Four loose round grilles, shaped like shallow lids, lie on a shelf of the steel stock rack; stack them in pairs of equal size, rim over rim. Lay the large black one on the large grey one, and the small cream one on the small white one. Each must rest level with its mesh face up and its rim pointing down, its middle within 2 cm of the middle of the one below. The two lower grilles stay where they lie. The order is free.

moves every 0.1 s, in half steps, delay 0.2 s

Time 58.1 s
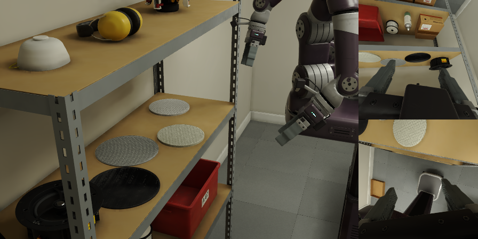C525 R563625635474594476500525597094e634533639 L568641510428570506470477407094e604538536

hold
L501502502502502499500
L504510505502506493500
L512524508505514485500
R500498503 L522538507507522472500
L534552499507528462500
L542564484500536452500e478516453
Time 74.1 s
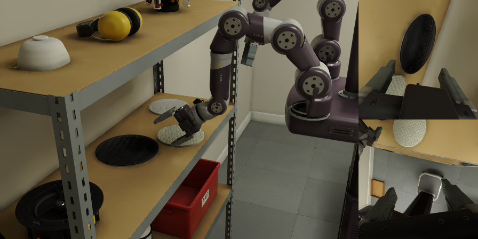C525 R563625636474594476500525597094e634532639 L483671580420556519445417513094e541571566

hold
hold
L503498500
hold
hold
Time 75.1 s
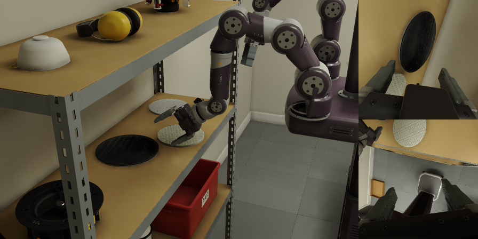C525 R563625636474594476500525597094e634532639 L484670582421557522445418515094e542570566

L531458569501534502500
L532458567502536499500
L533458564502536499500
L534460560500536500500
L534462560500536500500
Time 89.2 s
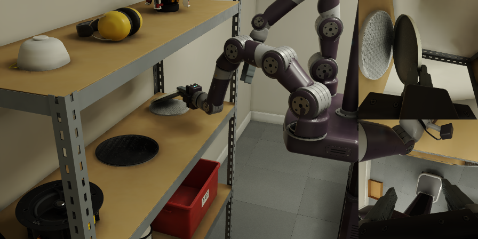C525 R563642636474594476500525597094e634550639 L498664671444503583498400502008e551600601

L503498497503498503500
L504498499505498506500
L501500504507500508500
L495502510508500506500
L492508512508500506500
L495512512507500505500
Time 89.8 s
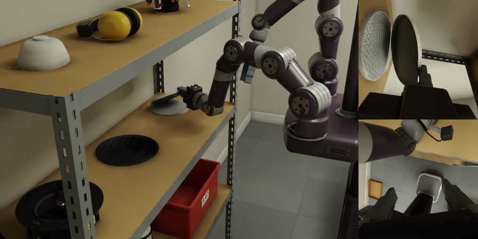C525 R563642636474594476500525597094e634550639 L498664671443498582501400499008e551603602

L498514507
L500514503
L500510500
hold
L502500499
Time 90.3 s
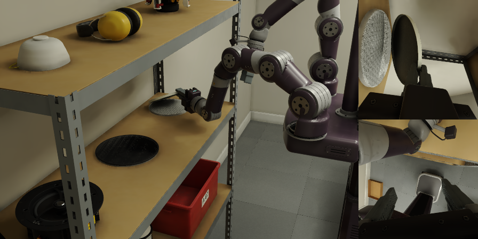C525 R563642636474594476500525597094e634550639 L496667674443492582505400494008e550610604

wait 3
L505500496493500495510
L506504495489502491525
L506504495482502486500
L503504495477500483517
L502504496473500481500
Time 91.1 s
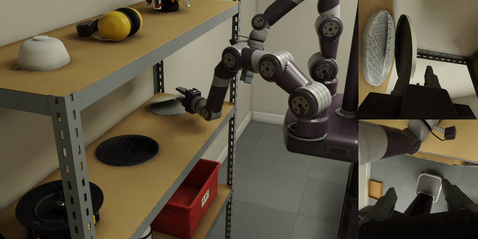C525 R563642636474594476500525597094e634550639 L497669674443499582500400499034e550606603

L502506499470500481517
R502498499 L498508501469500480500
L498512504469500480516
L497512505470500478500
L497514505470500478510
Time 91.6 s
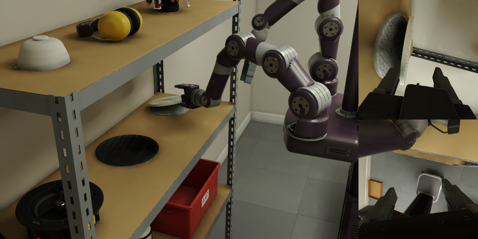C525 R563642636474594476500525597094e634550639 L497671674446530579483404524081e553595601

L497514505470500481500
L498514504474500483500
L503512497485500489500
L506508489495500497500
L511510485
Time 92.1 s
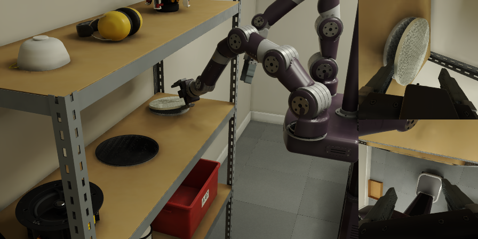C525 R563642636474594476500525597094e634550639 L496675675453555569469417545094e554592601

L511512485
L511506482
L514496477
L522480467
L528462456
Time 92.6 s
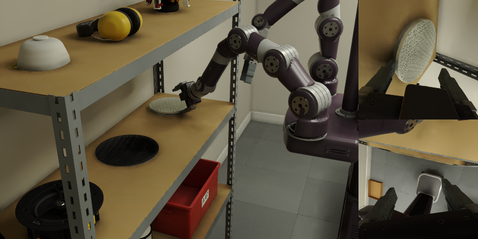C525 R563642636474594476500525597094e634550639 L498678672454557568467418547094e554591601

L529452440
L528450425
L521452415
L517458410
L516462409
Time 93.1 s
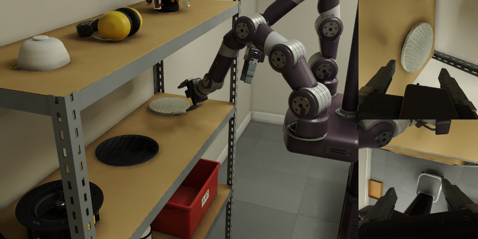C525 R563642636474593476500525597094e634550639 L504669659454557568468418547094e559579592

L516462412
L513470427
L509478450
L504488475
hold
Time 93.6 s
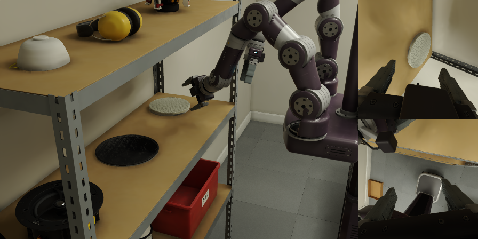C525 R563642636474594476500525597094e634550639 L508659637454557568468418547094e564567577

hold
hold
hold
L503498497
hold
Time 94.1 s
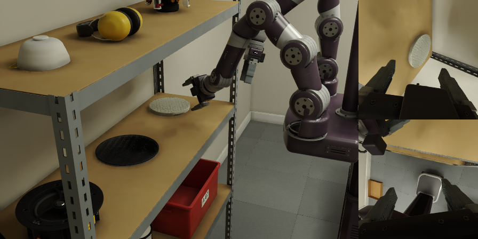C525 R563642636474594476500525597094e634550639 L508658634454557568467418547094e565566575

L503496497
hold
hold
hold
hold
hold
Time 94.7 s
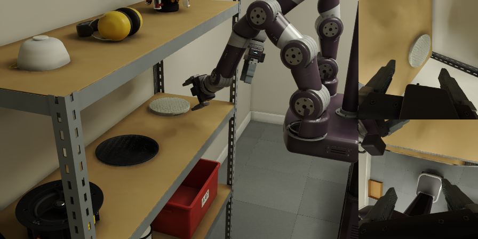C525 R563642636474594476500525597094e634550639 L509658634454557568467418547094e565566575

hold
hold
hold
hold
hold
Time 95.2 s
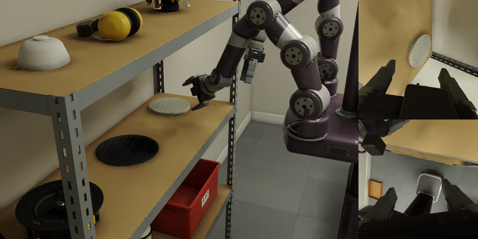C525 R563642636474594476500525597094e634550639 L509658634454557568467418547094e565566575

done
